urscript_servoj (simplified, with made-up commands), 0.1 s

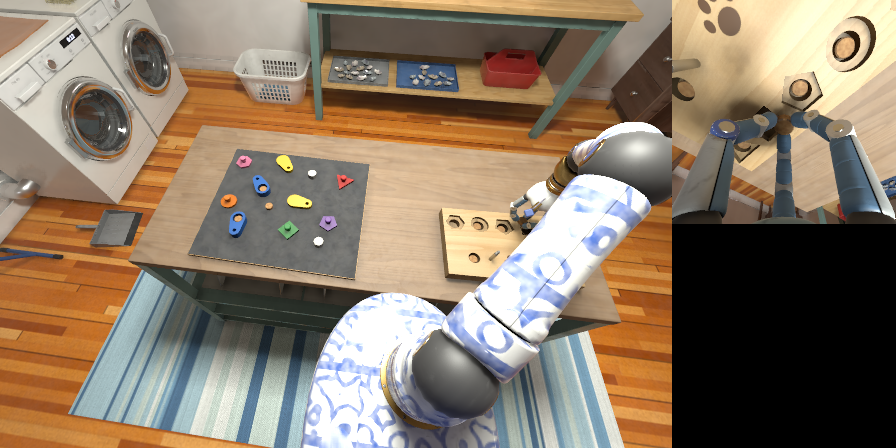R joints 37 52 2 78 -2 50 -49, 512 -328 75, 0 0 -100, 97 25 0, 19, tips 0 -18 146, 15 9 146, -15 9 147. Torso joints 543. Base. Camera 8 159 777, 52 6 -85, 12 -99 0
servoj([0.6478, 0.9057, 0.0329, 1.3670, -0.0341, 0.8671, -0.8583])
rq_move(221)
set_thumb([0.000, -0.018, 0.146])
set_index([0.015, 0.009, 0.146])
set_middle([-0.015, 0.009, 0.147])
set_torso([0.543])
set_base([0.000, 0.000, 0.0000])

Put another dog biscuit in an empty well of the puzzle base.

servoj([0.6949, 0.9495, 0.0329, 1.2764, -0.0366, 0.9074, -0.9052])
rq_move(248)
set_thumb([0.000, -0.011, 0.143])
set_index([0.007, 0.004, 0.142])
set_middle([-0.007, 0.004, 0.142])
